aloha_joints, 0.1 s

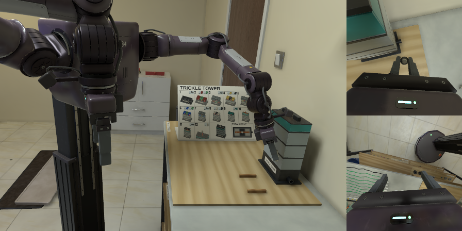R joints 146 58 -129 126 -83 28 -89, 384 -259 335, 0 0 -100, -85 52 0, 94. L joints 96 54 -116 88 -54 -15 145, 600 357 140, 38 15 -91, 37 -93 1, 21. Torso joints 854. Base. Camera 781 -568 584, -54 77 -34, 81 59 5
[1.679, 0.939, -2.032, 1.532, -0.951, -0.269, 2.523, 0.19, 2.551, 1.010, -2.254, 2.200, -1.448, 0.486, -1.545, 0.86, 0.854, 0.000, 0.000, 0.000]

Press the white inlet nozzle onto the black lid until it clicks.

[1.806, 0.966, -1.993, 1.580, -1.104, -0.219, 2.544, 0.00, 2.552, 1.009, -2.253, 2.199, -1.449, 0.488, -1.546, 0.86, 0.853, 0.000, 0.000, 0.000]
